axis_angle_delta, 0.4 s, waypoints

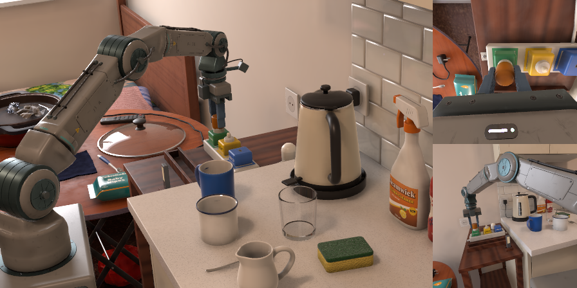R 578 443 79, 0 0 -100, 20 -98 0, 33. Camera 166 -1399 814, 20 90 -39, 97 -24 -7

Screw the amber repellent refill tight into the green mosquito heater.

position: 0.0 0.0 0.0; rotation: -0.01 0.00 -1.00 50.8; gripper: 2.8
